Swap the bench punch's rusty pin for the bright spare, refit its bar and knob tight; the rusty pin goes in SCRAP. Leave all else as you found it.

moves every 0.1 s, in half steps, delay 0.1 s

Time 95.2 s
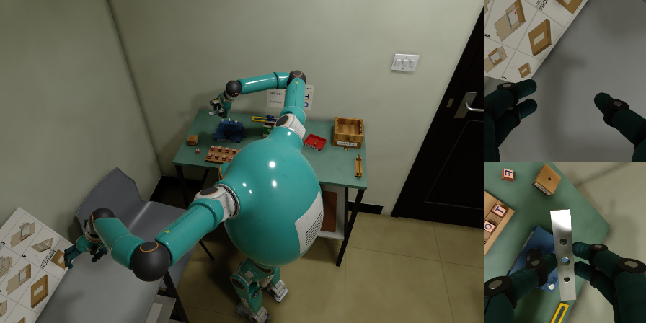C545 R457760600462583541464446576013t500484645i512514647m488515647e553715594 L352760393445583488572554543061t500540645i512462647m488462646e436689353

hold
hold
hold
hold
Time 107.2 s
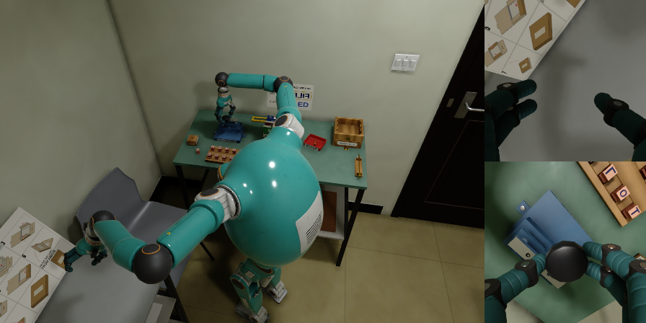C545 R465779612500600500427500431035t500474645i512526646m488526647e539723596 L352760391446583487572554544061t500540645i512462647m488462646e437689351

R497492514498430499500
R498496516500430500500
R497498518500430500500
R497500518500430500500
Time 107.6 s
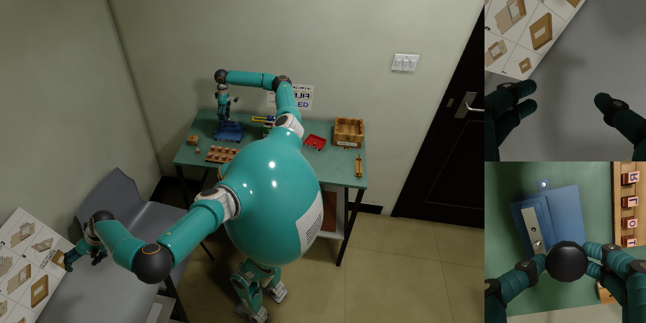C545 R465777615500600500472500404035t500474645i512526646m488526647e537722596 L352760391445583487572554544061t500540645i512462647m488462646e438689351

R495500517500430500500
R495500517500430500500
R497502518500434500500
R498510514502448501500
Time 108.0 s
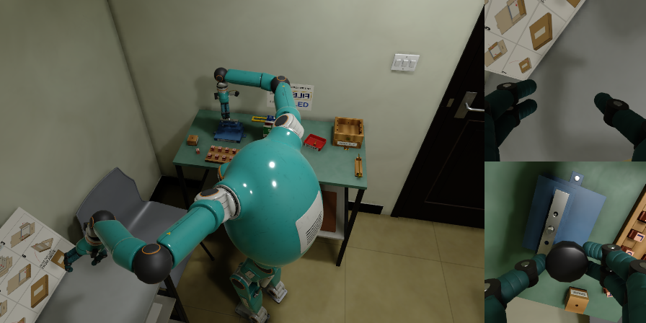C545 R464777619500600500525500403035t500474645i512526646m488526647e535723596 L352760391445583487572554544061t500540645i512462647m488462646e438689351

R499516508502464501500
R500512504500480500500
hold
hold
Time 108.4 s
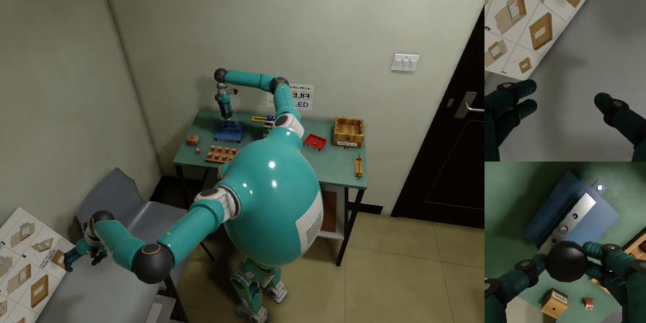C545 R464779621500600500551500414035t500474645i512526646m488526647e534724596 L352760391446583487572554544061t500540645i512462647m488462646e438689351

hold
R524500499e526488500
R550500499
R567498499
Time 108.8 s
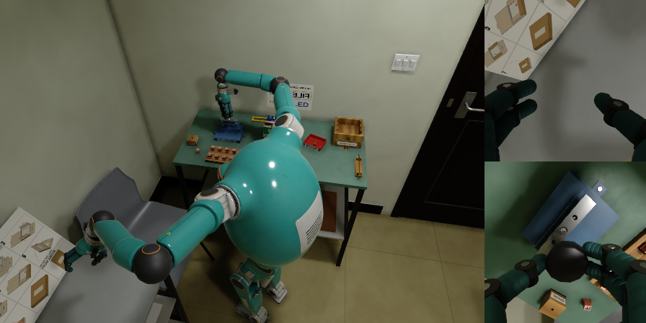C545 R465779621500600500552500414035t500474645i512526647m488526647e536724596 L352760391446583487572554544061t500540645i512462647m488462646e438689351

R569500500
R569500500
R565504499
R546520499
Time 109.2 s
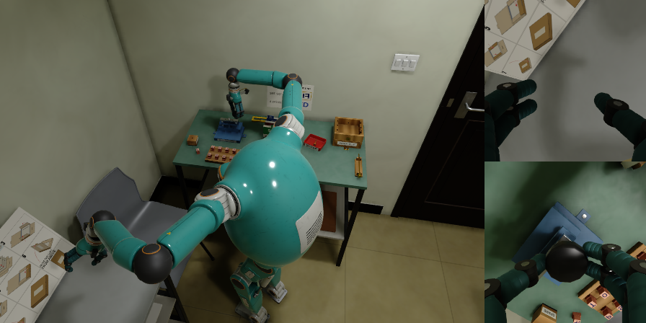C545 R480779621500600500552500414035t500474645i512526646m488526647e551719595 L352760391445583487572554544061t500540645i512462647m488462646e438689351

R526536500
R510542502
R502538501
R498532499
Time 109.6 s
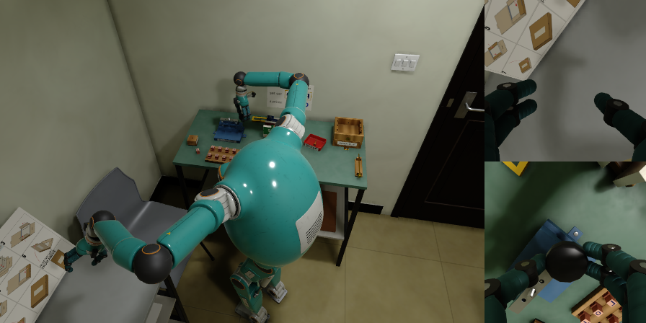C545 R487786621500600500552500414035t500474645i512526646m488526647e557719594 L352760391446583487572554544061t500540645i512462647m488462646e438689351

R500524500
R500512500
R500504500
hold
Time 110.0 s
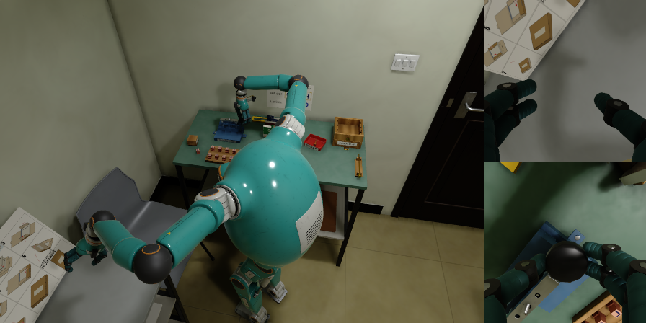C545 R487791621500600500552500414035t500474645i512526647m488526647e556721594 L352760391445583487572554544061t500540645i512462647m488462646e438689351

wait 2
R497500501
hold
R497500501
hold
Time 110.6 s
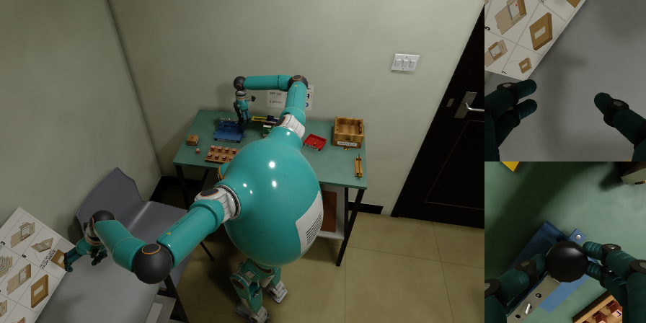C545 R487791621500600500552500414035t500474645i512526646m488526647e556721594 L352760391445583487572554544061t500540645i512462647m488462646e438689351

hold
hold
R498498499
hold
R498500499
hold
hold
Rt500525491i500478492m500478492
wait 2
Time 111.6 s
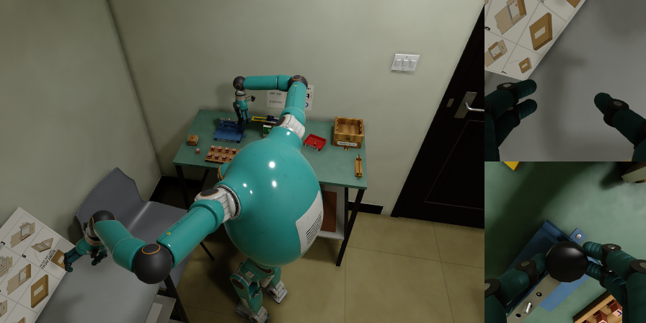C545 R486791621500600500552500414035t500474645i512526646m488526647e555722594 L352760391445583487572554544061t500540645i512462647m488462646e438689351

R497500501
hold
hold
R503488499
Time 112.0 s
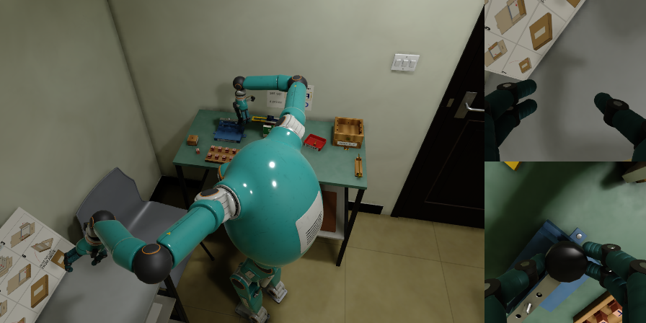C545 R486791621500600500552500414035t500474645i512525646m488525646e555722594 L352760391445583487572554544061t500540645i512462647m488462646e438689351

R504472500
R503450499
R494438500
R465454501
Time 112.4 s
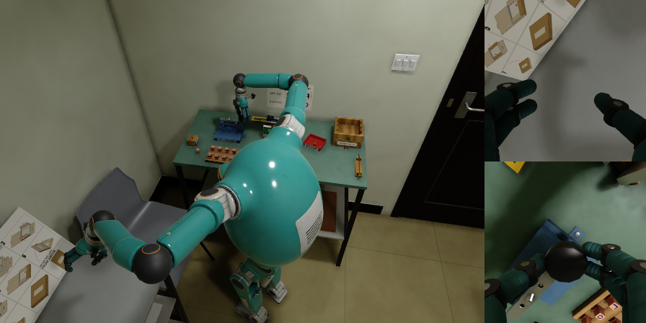C545 R487785621500600500552500414035t500474645i512525646m488525646e556719594 L352760391445583487572554544061t500540645i512462647m488462646e438689351

R438478503e441512513
R424494501e428518512
R424500501
R433502501
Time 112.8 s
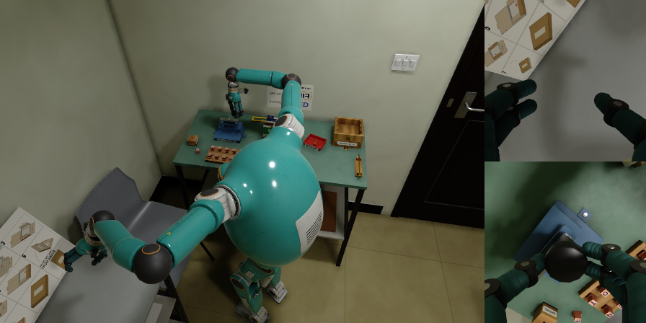C545 R475779621500600500552500414035t500474645i512525646m488525646e546721596 L352760392445583487572554544061t500540645i512462647m488462646e437689351

R445502501
R467500502
hold
hold
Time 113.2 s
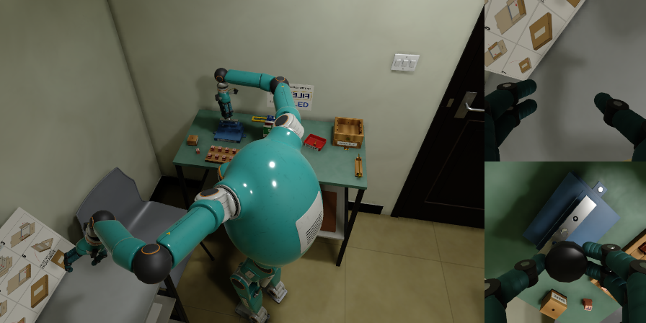C545 R464779622500600500552500414035t500474645i512525646m488525646e534724596 L352760391446583487572554544061t500540645i512462647m488462646e437689351

hold
hold
R514500508
R526502515
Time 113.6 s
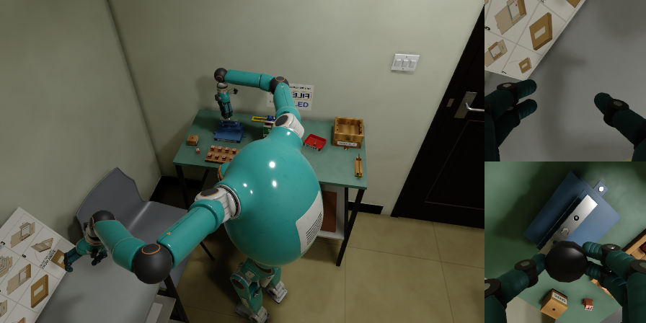C545 R464779622500600500552500414035t500474645i512525646m488525646e534724596 L352760391445583487572554544061t500540645i512462647m488462646e437689351

R525506512
R516510509
hold
R502502501
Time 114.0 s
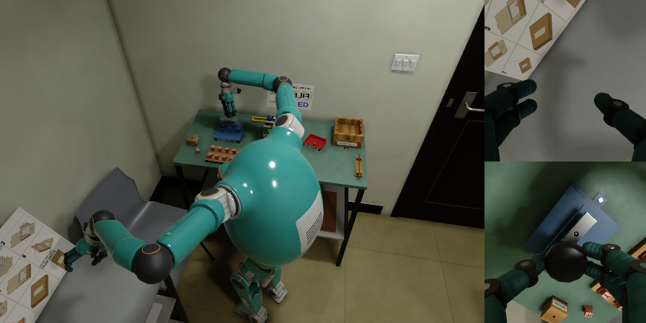C545 R468780624500600500552500414035t500474645i512525646m488525646e538724596 L353760391445583487572554544061t500540645i512462647m488462646e437689351

hold
hold
hold
R500504500
R498506499
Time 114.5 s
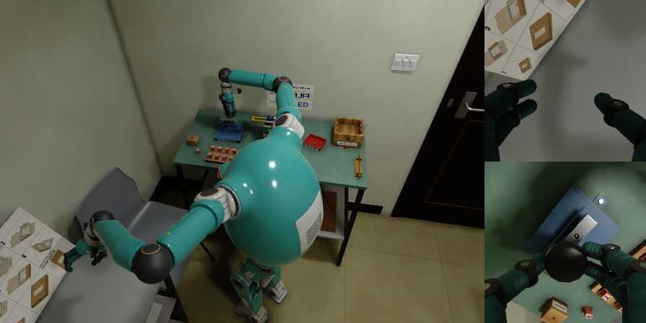C545 R469781624500600500552500414035t500474645i512525646m488525646e538724596 L352760391445583487572554544061t500540645i512462647m488462646e437689351

R500508500
R500508500
R500508500
R500510500
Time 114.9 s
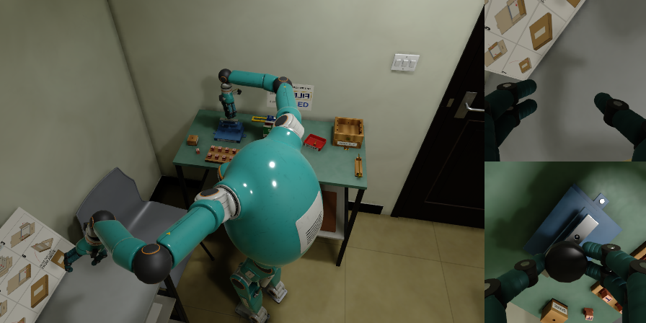C545 R468782624500600500552500414035t500474645i512525646m488525646e538724596 L352760391445583487572554544061t500540645i512462647m488462646e437689351

hold
hold
hold
R502500501500516500500
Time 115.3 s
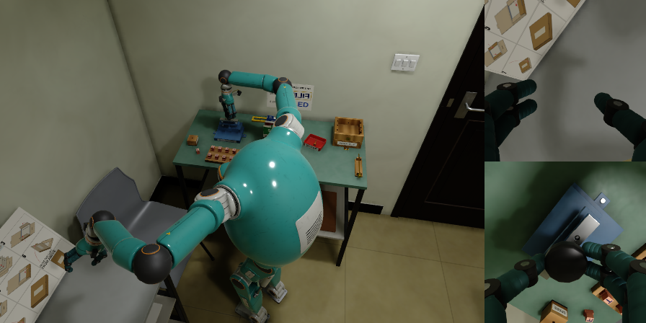C545 R468783624500600500552500414035t500473645i512525646m488525646e538725596 L352760391446583487572554544061t500540645i512462647m488462646e437689351

R502500501500536500500
R502500501500564500500
R501500498500590500500
R501500498500604500500e500496500
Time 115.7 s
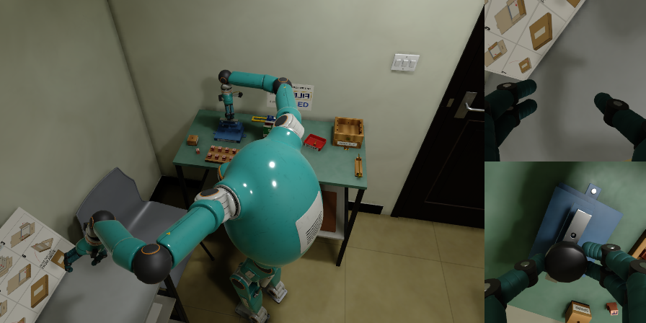C545 R468783624500600500518500402035t500473645i512525646m488525646e538725596 L352760391446583487572554544061t500540645i512462647m488462646e437689351

R501500498500606500500
R501500498500606500500
R499500497500606500500
R498500499500606500500
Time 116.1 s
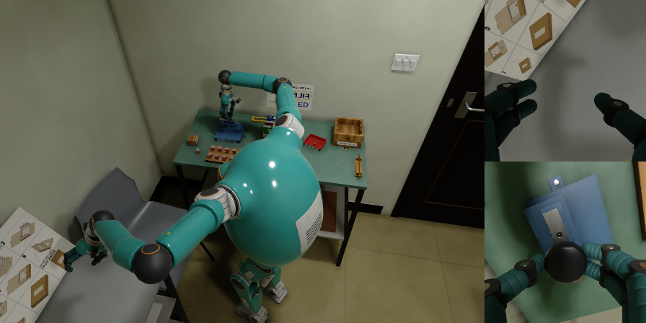C545 R468783624500600500442500418035t500473645i512525646m488525646e538725596 L352760391446583487572554544061t500540645i512462647m488462646e437689351

R498500499500604500500e497496501
R498500499500604500500
R496500498500606500500
R496500498500606500500
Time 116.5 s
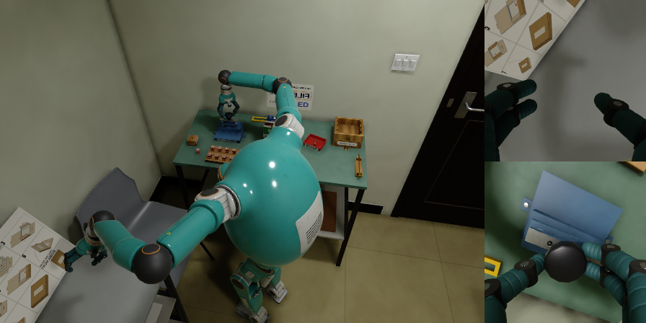C545 R468783624500600500401500484035t500473645i512525646m488525646e538725596 L352760391446583487572554544061t500540645i512462647m488462646e437689351

R496500500502606501500i500480493m500480493
R496500500502606501500
R497500501501606503500e502496501
R497500503499606502500
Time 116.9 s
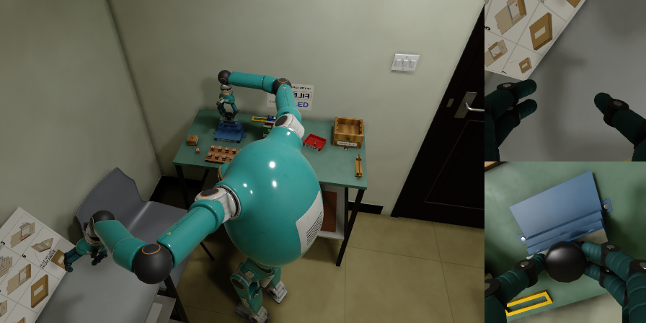C545 R468783624501600500420500560035t500473645i512525646m488525646e537726596 L353760391445583487572554544061t500540645i512462647m488462646e438689351

R497500503500606500500
R497500503502606501500
R497500503502604501500
R497500503502604501500
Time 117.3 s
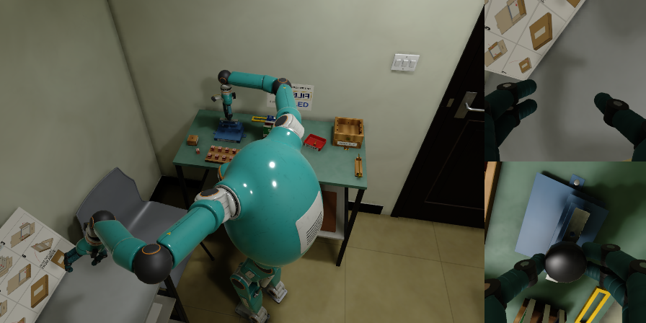C545 R468783624500600500477500597035t500473645i512525646m488525646e537726596 L353760391445583487572554544061t500540645i512462647m488462646e438689351

R498500504502606501500e500496500
R498500504502606501500
R498500504502606501500
R498500504502606501500
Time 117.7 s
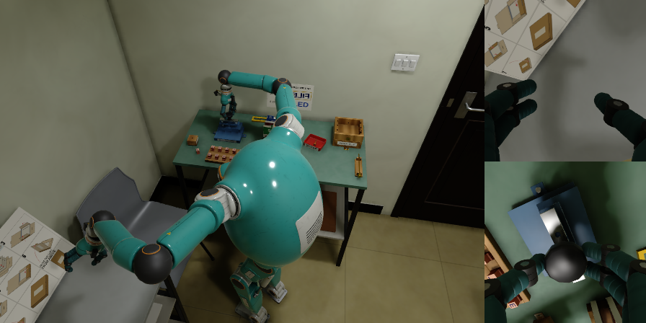C545 R468783624500600500561500579035t500473645i512525646m488525646e537726596 L352760391445583487572554544061t500540645i512462647m488462646e438689351

R500500504502606501500
R500502504502606501500e500496500
R500502504500598500500
R500500504500562500500
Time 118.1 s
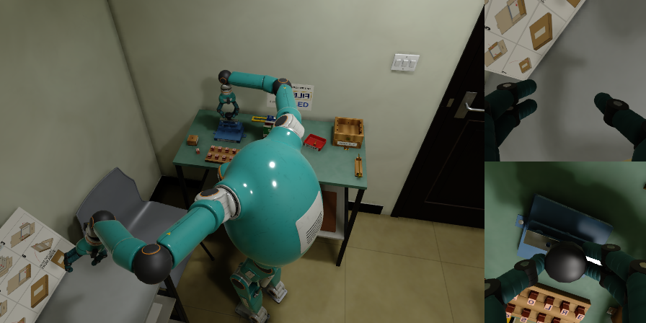C545 R468783624500600500599500513035t500473645i512525646m488525646e538726596 L352759391445583487572554544061t500540645i512462647m488462646e437689351

hold
R501500503503504499500
hold
R500500504500500500500
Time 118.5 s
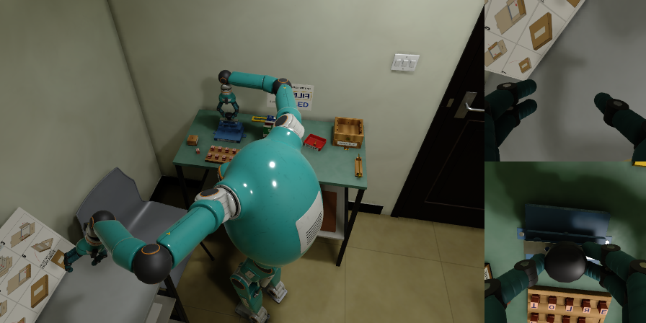C545 R468784624500600500600500494035t500473645i512525646m488525646e538726596 L352760391446583487572554544061t500540645i512462647m488462646e437689351

hold
hold
R501502503501498498500t500521493i500485495m500485495
R501502503501494498500t500507498i500495499m500495499
R500500504500484500500t500499500i500501500m500501500
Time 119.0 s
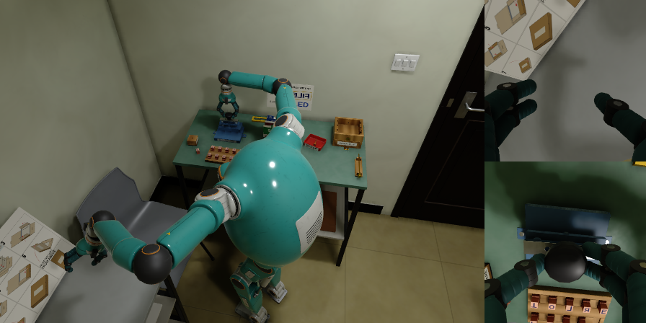C545 R468784624500600500600500494035t500473645i512525646m488525646e538726596 L352760391445583487572554544061t500540645i512462647m488462646e437689351

R501502503500470500500t500498500i500502500m500502500
R501502503500438500500t500497500i500503500m500503500
R501502503500408500500t500496500i500504500m500504500
R500500500500396500500
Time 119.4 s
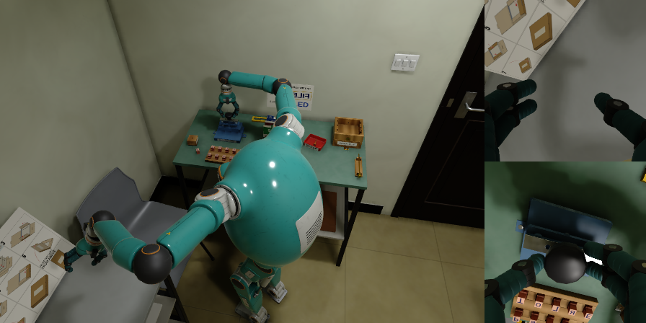C545 R468784625500600500598500520040t500470645i512527646m488528646e537726596 L352760391445583487572554544061t500540645i512462647m488462646e437689351

R500500500500392500500t500497500
R500500500500392500500t500499500e499494502
R500500500500392500500i500501500m500501500
R500498500500392500500i500501500
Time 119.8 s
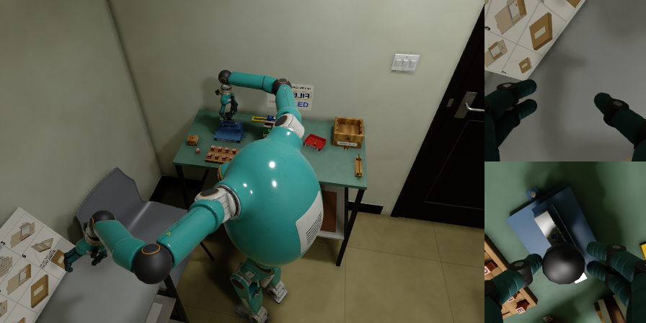C545 R468784625500600500554500584047t500467645i512530646m488531646e537726596 L352760391446583487572554544061t500540645i512462647m488462646e437689351

R500498500500392500500
R500500500500392500500
R500500500500392500500
R500500500500392500500i500501500e500494500
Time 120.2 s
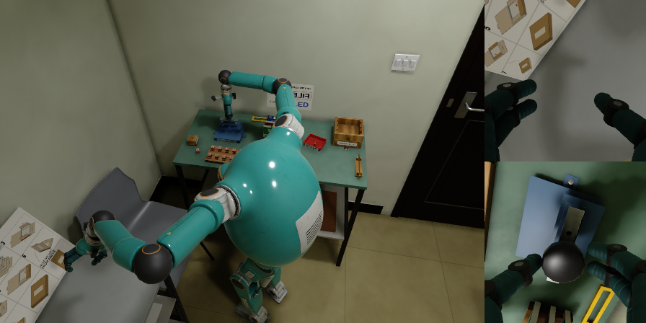C545 R468784625500600500475500597047t500467645i512531646m488531646e538726596 L352760391445583487572554544061t500540645i512462647m488462646e438689351

R500502500500392500500
R500500500500392500500
R500500500500392500500
R500500500500392500500
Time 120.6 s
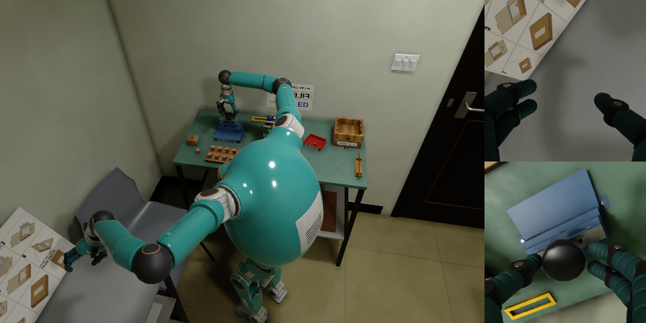C545 R468784625500600500412500548048t500467645i512532646m488531646e538726596 L352760391445583487572554544061t500540645i512462647m488462646e438689351

R500500500501392498500
R500500500501392498500e497494501
R500500500500392500500
R500500500500392500500
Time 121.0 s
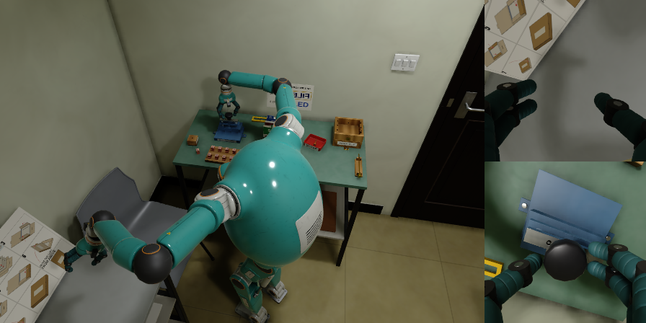C545 R468784625500600500405500469048t500467645i512532646m488531646e537726596 L352760391446583487572554544061t500540645i512462647m488462646e438689351

R500500500498392499500
R500500500498392499500
R498500499500392500500
R500500500500392500500e500494500
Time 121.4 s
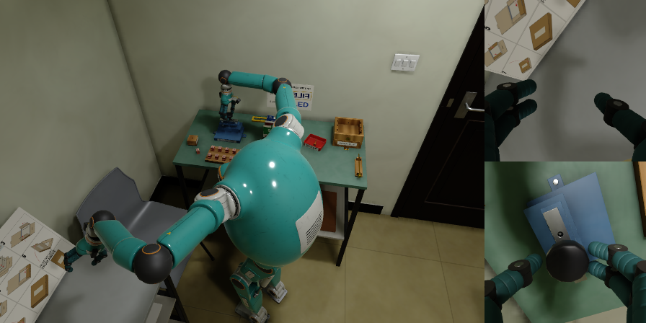C545 R468784625500600500457500410048t500467645i512532646m488531646e537726596 L352760391445583487572554544061t500540645i512462647m488462646e438689351

R500500500500394500500
R500498500500394500500
R500502500500392500500
R500500500500392500500
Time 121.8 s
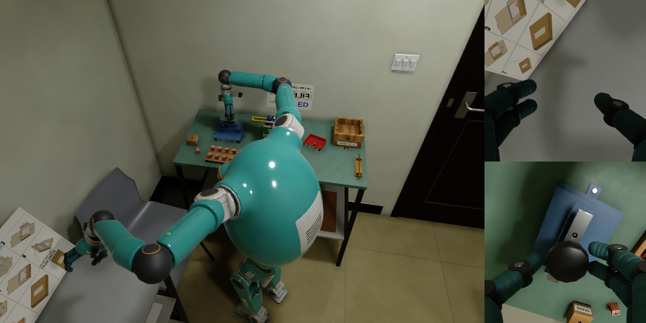C545 R468784625500600500536500407048t500467645i512532646m488531646e538725596 L352760391445583487572554544061t500540645i512462647m488462646e438689351

R500500500500400500500
R500500500500436500500
hold
hold
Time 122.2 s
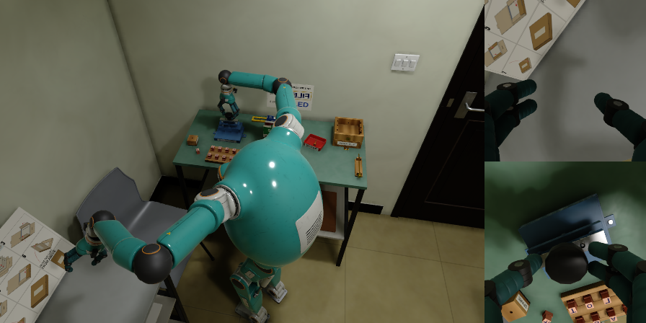C545 R468784625500600500586500450048t500467645i512532646m488531646e538726596 L352760391446583487572554544061t500540645i512462647m488462646e438689351

hold
R500498500500502500500t500505500i500496500m500495500
R499496497500504500500
R499498497500506500500t500505500i500496500
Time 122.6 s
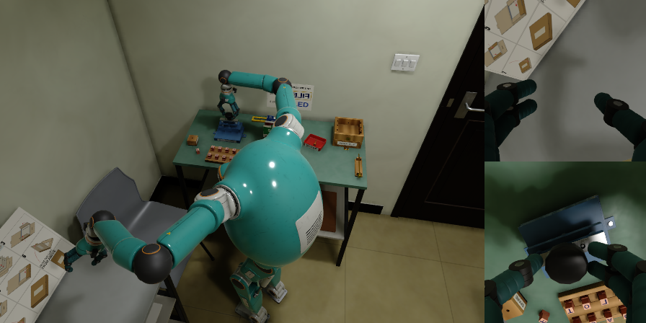C545 R468783625500600500587500450044t500469645i512530646m488529646e538726596 L352760391445583487572554544061t500540645i512462647m488462646e438689351

R500500500500508500500t500505500i500496500m500495500
R500500500500514500500t500501500i500496500m500500501
R500500500500526500500i500496500e500492500
R500500500500558500500t500506499i500498500m500496499
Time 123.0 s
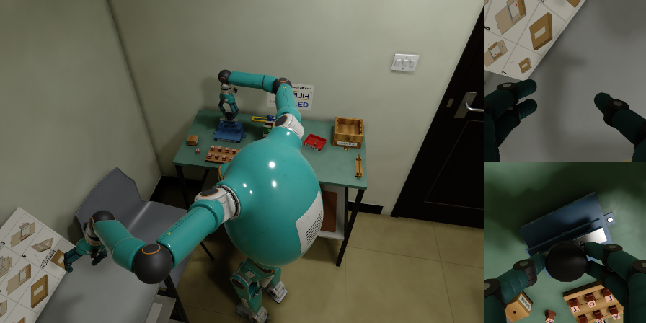C545 R468783624500600500583500444038t500472646i512527646m488528647e538725596 L352760391445583487572554544061t500540645i512462647m488462646e438689351

R500500500500590500500t500516495i500491498m500488496
R500502500500604500500t500521493i500487496m500483495
R498502499500608500500t500519493
R498502499500608500500t500520493i500486496m500483495
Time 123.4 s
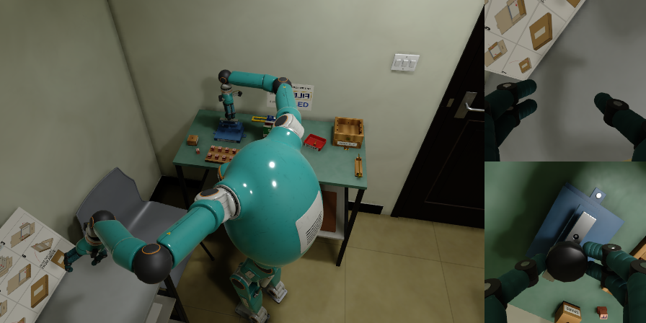C545 R468783625500600500538500408035t500474645i512526646m488527646e538725596 L352760391445583487572554544061t500540645i512462647m488462646e438689351

R498500499500608500500t500521493i500485496m500482495e500496500
R498500499500608500500t500523491i500483495m500480494
R498500499502608501500t500526490i500481494m500478493
R497502501502608501500t500526489i500480494
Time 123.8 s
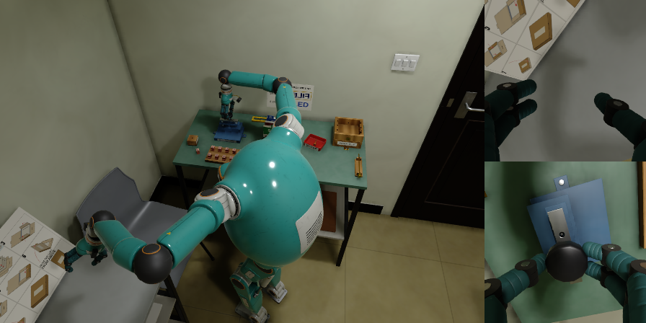C545 R468783624500600500450500413035t500474645i512525646m488526646e538725596 L352760391446583487572554544061t500540645i512462647m488462646e437689351

R497502501500608500500
R497500501500608500500i500481494
R497502503502608501500e500496500
R497502503502608501500
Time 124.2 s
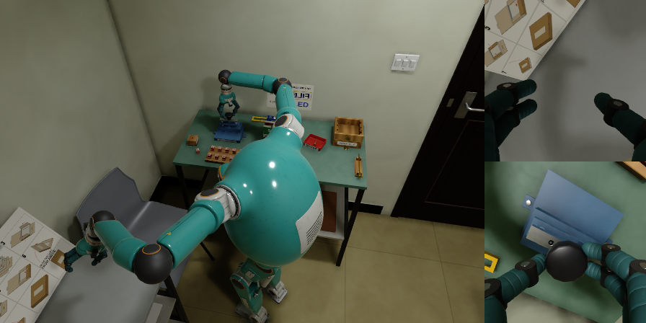C545 R468783624500600499403500477034t500474645i512525646m488526646e538726596 L353760391445583487572554544061t500540645i512462647m488462646e438689351

R497500503502608501500
R497502503502608501500
R498502504502608501500
R498502504500608500500
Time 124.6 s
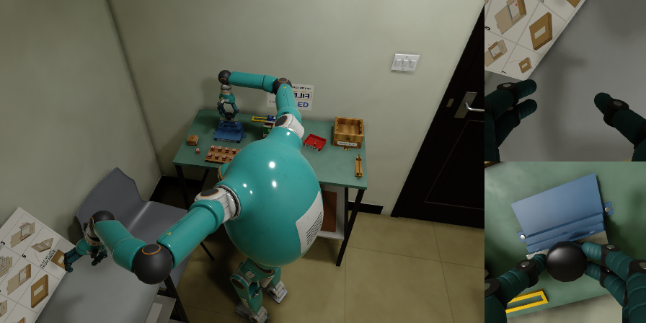C545 R468783624500600500416500555034t500474645i512525646m488526646e538726596 L352760391445583487572554544061t500540645i512462647m488462646e438689351

R498502506500608500500e498496499
R498502504502610501500
R500502504502610501500
R500502504500608500500
